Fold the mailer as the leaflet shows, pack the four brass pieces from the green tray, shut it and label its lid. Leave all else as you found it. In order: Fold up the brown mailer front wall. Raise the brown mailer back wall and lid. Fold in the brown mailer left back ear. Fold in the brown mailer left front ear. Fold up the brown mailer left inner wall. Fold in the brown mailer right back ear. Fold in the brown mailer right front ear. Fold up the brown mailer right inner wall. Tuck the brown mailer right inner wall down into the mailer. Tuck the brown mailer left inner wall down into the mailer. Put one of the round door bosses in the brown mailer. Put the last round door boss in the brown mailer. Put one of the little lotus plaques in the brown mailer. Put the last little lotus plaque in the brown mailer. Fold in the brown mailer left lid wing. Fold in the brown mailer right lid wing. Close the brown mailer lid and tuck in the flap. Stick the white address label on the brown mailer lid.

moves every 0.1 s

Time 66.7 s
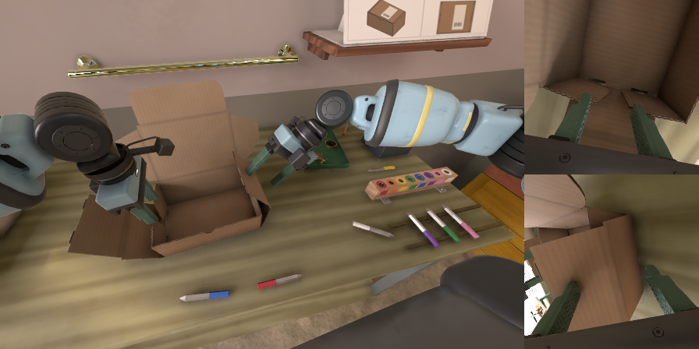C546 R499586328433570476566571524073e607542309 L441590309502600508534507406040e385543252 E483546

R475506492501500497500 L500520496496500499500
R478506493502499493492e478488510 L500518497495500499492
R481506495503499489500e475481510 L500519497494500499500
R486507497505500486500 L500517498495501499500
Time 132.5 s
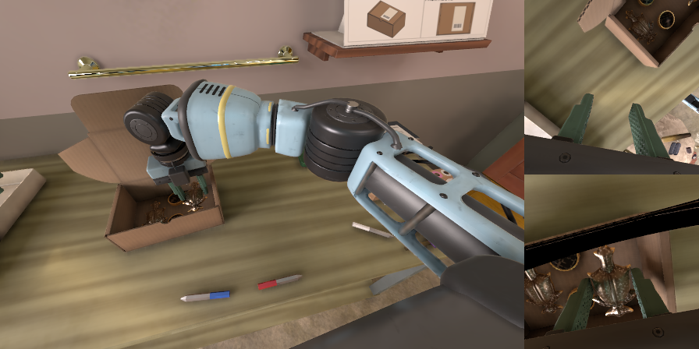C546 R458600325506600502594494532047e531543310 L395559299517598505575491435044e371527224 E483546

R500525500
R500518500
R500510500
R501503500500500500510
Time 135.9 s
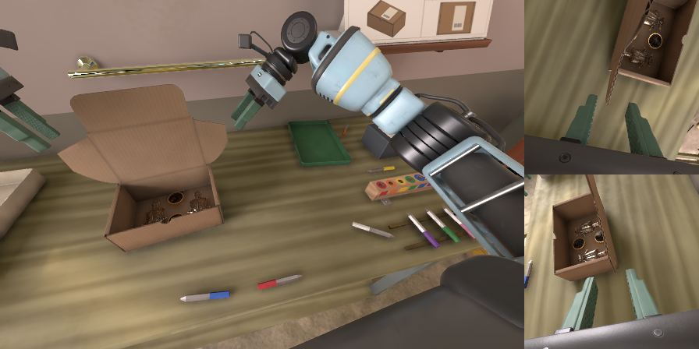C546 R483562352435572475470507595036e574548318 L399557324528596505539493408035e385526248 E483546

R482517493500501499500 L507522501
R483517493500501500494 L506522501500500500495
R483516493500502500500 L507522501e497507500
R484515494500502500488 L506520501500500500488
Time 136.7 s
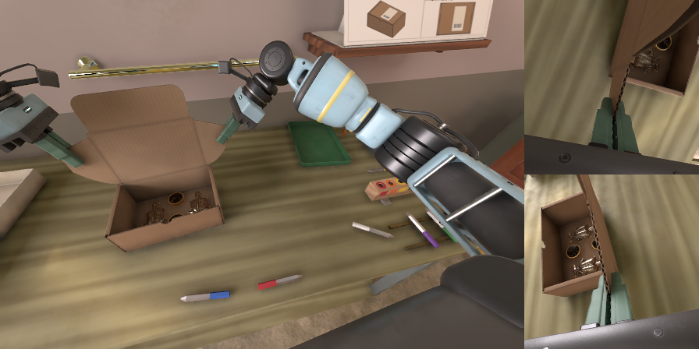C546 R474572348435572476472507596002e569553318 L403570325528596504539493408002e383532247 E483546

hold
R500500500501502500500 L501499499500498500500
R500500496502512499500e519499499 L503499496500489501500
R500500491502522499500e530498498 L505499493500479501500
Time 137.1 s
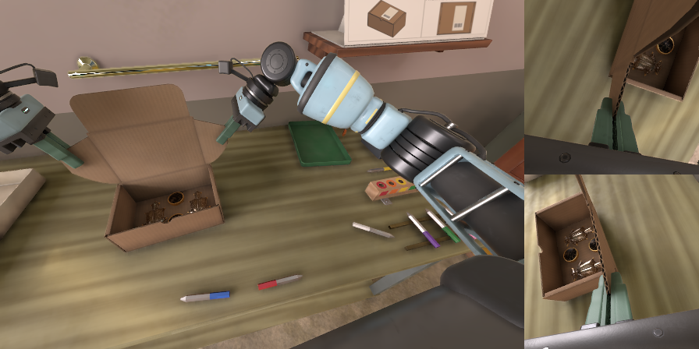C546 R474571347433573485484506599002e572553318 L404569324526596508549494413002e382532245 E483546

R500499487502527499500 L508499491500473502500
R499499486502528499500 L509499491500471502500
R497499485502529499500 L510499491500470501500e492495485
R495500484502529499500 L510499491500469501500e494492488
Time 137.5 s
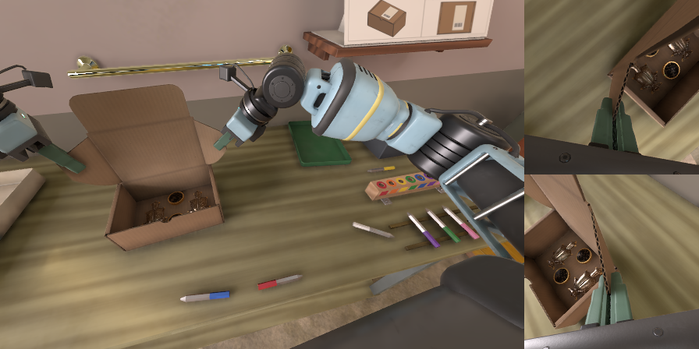C546 R474571341434574516527503596002e583551317 L407569320518597519581497441002e377531238 E483546

R493501484503530500500 L512499492501468501500
R492501485504531500500 L513500493502468501500
R490502485504530501500 L513500493503469501500
R490503486505529502500 L513501494504470501500
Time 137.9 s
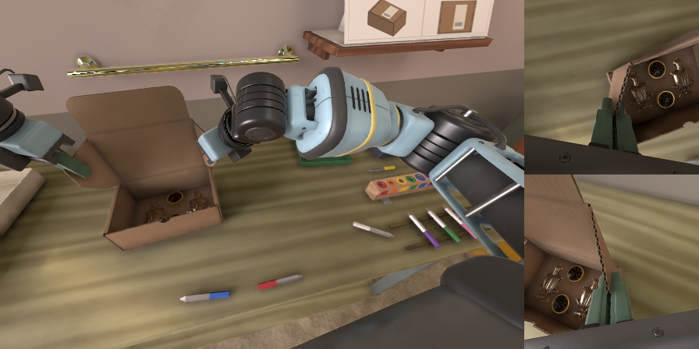C546 R471571335449571548568499573002e577548318 L412569317504596529599501484002e375528234 E483546

R490503487506527503500 L513502495505472500500
R490504488506524503500 L512502496506474500500e502493501
R491504489506521504500 L511502496506477500500
R492504491506519504500 L511502496506480500500
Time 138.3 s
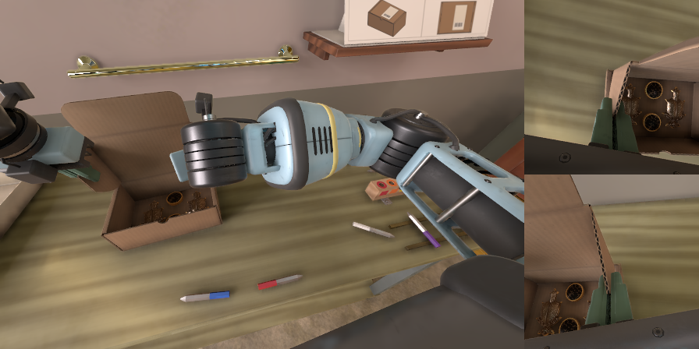C546 R468573331466563570590499544002e561549318 L417571315490592537598501522002e375526234 E483546

R492505492506518504500e468503496 L510503497507482499500
R493505492506516503500 L509503498506484499500
R495503495504509502500 L506501499504490499500
L504499500501497500500
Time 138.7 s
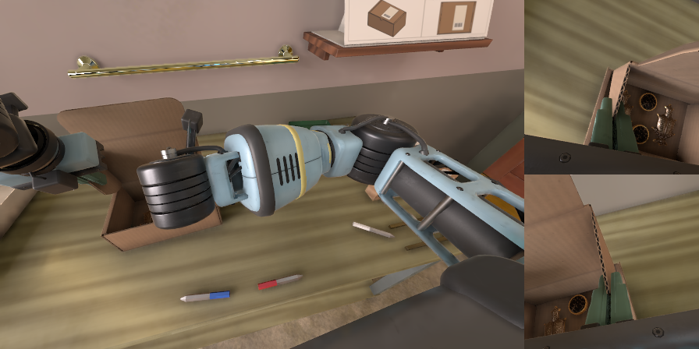C546 R466574328478557579597501526002e549551316 L420572314483589543591498541002e376527235 E483546

L502499500
L502499500
R498502499501500499500 L502500500500501500500
R498506497506503502500 L503503498506498501500
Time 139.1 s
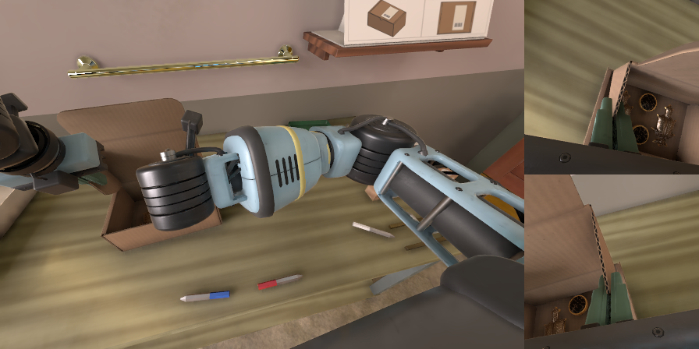C546 R466574328478556580597502525002e549551316 L420572314482588544591498541002e376527235 E483546

R498510494511506504500 L504507496512496502500
R499511493513506505500 L504508494514496503500
R500511494512504504500 L503508495513498503500
R501511496511502503500e493505497 L502507496511499503500
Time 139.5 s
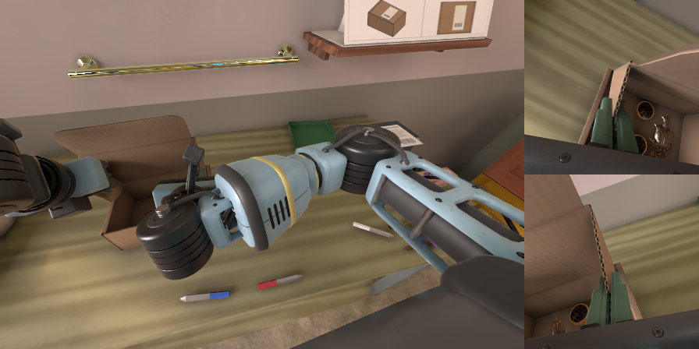C546 R466578326480537591598507519002e545555314 L421576311475576560589493545002e374530232 E483546

R501511496510501502500 L502506496510500503500
R502510497510500502500 L501506495509501504500
R502510497509499501500 L501505496507503504518e496504494
R502507499506498498500 L499503497503505504500e496500492
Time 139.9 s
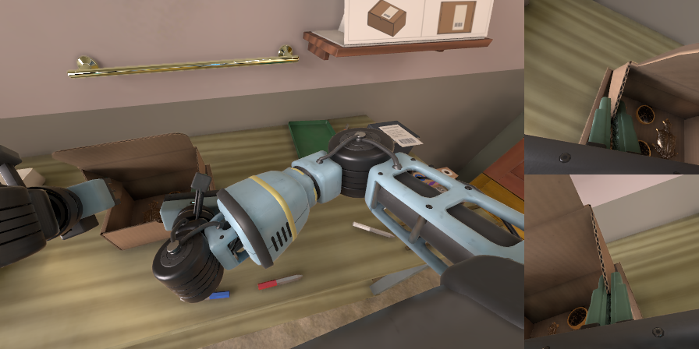C546 R467580324478522595597508521002e544556314 L422578310472566570591493542012e373533230 E483546

R503505500502496496500 L499499496499507504519
R503503501499496495500 L501489487496507503500
R503503501500496496500 L502478479495509503506
R504503501500496495500 L497472481491516505500
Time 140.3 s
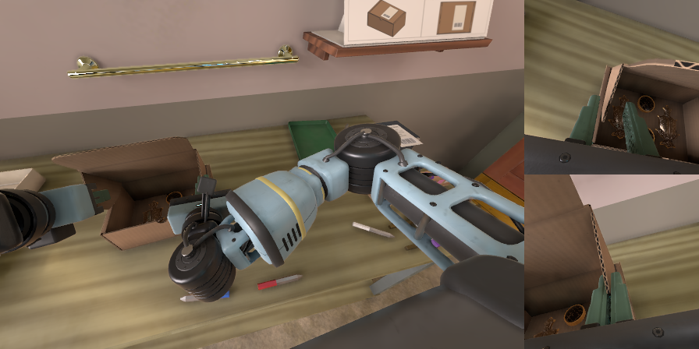C546 R468581324472520594596503528002e546555315 L422572304478568570595500530030e370531224 E483546

R504502501499496495500 L491474488486523507508
L486478495484528508500
R501503501499500498500 L484481499483530508500
R501503501 L484483502483530509508e500490493
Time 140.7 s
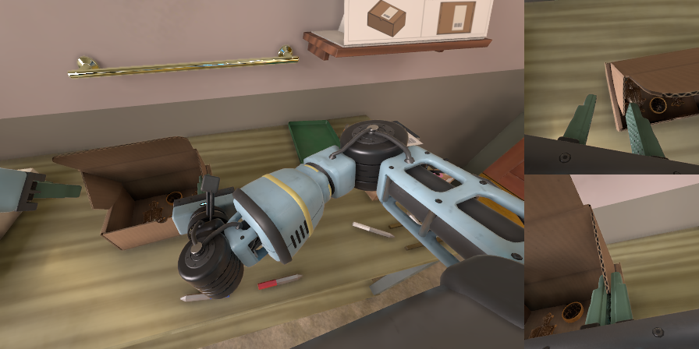C546 R468581325469521593595500532002e549554316 L416562302496582558598513488044e368527213 E483546

L486483506482532509500e504486506
L487483509482534510507e507491520
L490483513480537511500e512493535
L493484517478539512500e521487548
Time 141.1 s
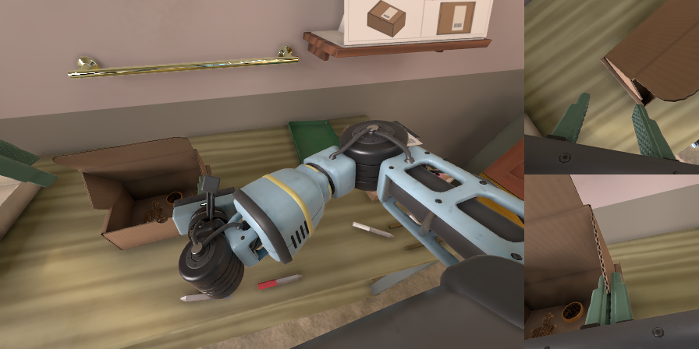C546 R468581325469520593595500532002e549554316 L411555306507595531577515437053e371523221 E483546

L500483521479538511507e529481553
L508484524482535510500e535481553
L516488522486528508500
L524493519490519506500
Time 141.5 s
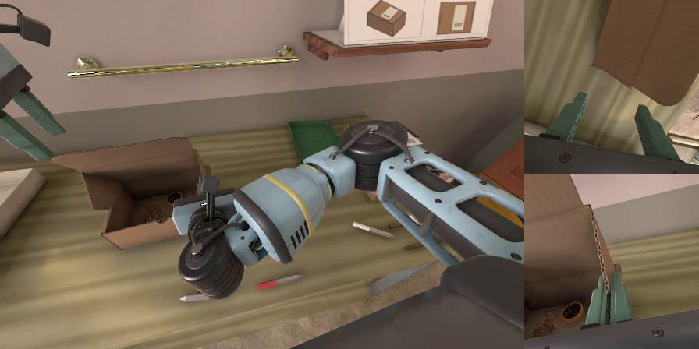C546 R468581325469520593595500532002e549554315 L415549315503600503538502408060e384516243 E483546

L530497513494511504500
L534500508
L533503503500501501500e514496512
L529506498e508497506
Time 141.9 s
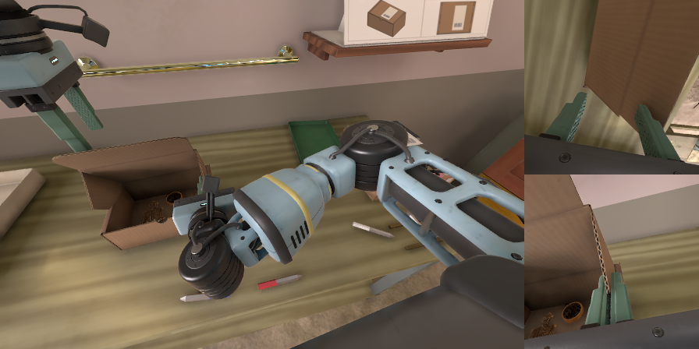C546 R468581325469520593595500532002e549554315 L429549318500600500532500405060e393514252 E483546

L522509494e502500502
L515513490e497503499
L509518490500500500503
L506523492
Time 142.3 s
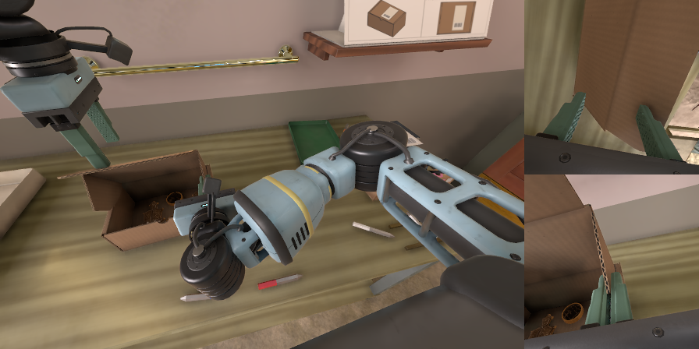C546 R469581325468519593595500532002e549554316 L434554314499600500532500405063e393514253 E483546

L503525496500500499504
L501527500501500500500
L499525503503499500491
L498522506504499501500
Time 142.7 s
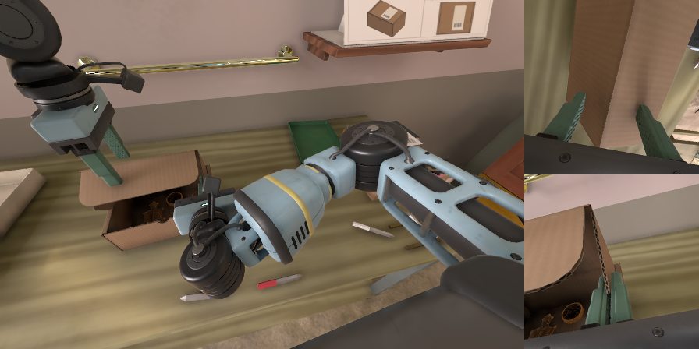C546 R468581325468520593595500532002e549554316 L435564314500600501532501405058e391519252 E483546

L498517507504499501485
L499513505505500501500
L499509504505500501489
L499508503505500501500e497500497
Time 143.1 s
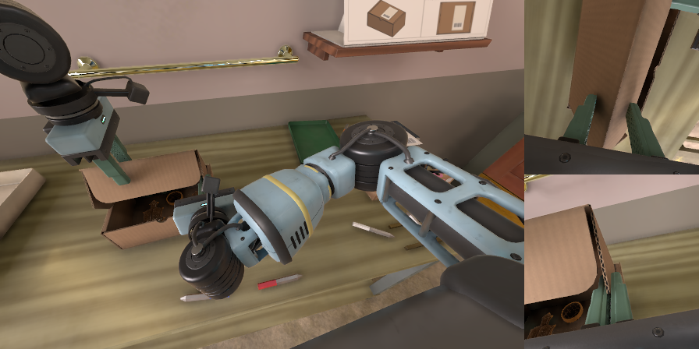C546 R469581325469520593595500532002e549554316 L434567316498600508531508405037e389521251 E483546

L499507501503499501497
hold
hold
R499502502495501499516
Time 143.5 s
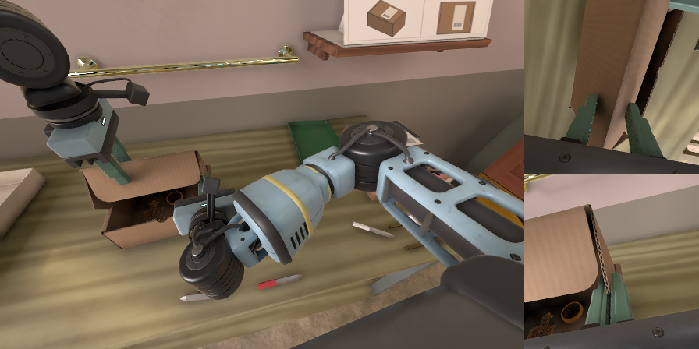C546 R468581325469520593595500532002e549554316 L434568316497599510532511406035e389520251 E483546

R499502501494501498500
R502500492494496498500e505496501 L499506500499500500500
R505495480497491500500e510491503 L499506500500500500500
R508492474499489500500 L499508497505500501500
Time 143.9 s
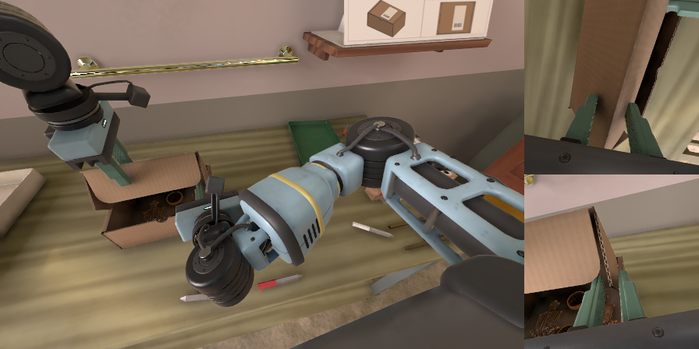C546 R470581319462525589592500539018e551553316 L435568315496599511532512406035e388520250 E483546

R509490477500489499504 L499510493509501503500
R518478494501491495500 L499513491513501504500
R529464512503494491504e542463506 L500517490515500505500
R536463523504495488500e553457502 L500518491516499505500
